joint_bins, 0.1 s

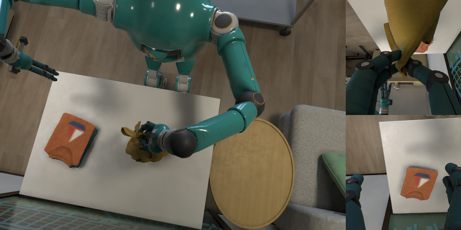R joints -55 106 105 104 112 -110 -63, 357 -442 303, 0 0 -100, 0 100 0, 126, tips 0 -75 146, 12 74 147, -12 74 147. L joints 117 50 -51 76 -62 92 52, 529 14 355, -10 -57 -82, 99 -16 0, 0, tips 0 6 147, 12 -8 147, -12 -9 147. Torso joints 405. Base. Camera 615 136 1179, -20 -4 -98, -17 99 -1

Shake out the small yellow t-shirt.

128 128 128 128 128 128 128 255 128 128 128 128 128 128 128 128 128 130 128 132 123 133 129 128 0 128 128 128 128 128 128 128 128 128 128 128 128 128
